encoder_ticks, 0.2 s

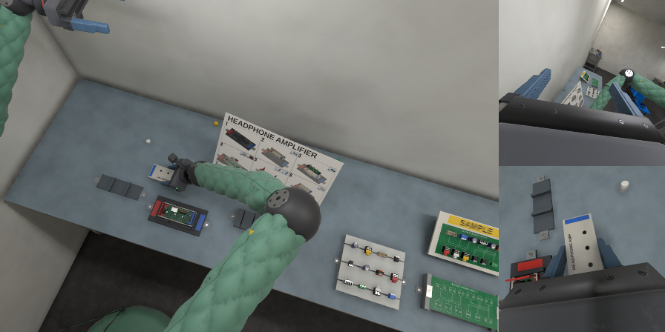R joints 96 28 -142 96 11 16 -116, 755 -47 38, 4 72 -70, 100 -6 0, 55. L joints 62 20 -24 90 -79 65 -25, 894 24 660, 15 -99 -7, -98 -16 14, 110. Torso joints 794. Camera 374 -404 1230, 39 5 -92, 26 -96 5
3143,2367,438,3137,2173,2225,727,55,2754,2273,1771,3073,1150,2792,1768,110,794

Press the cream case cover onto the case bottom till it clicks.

3191,2374,427,3176,2171,2217,761,44,2753,2273,1771,3074,1150,2792,1769,110,794
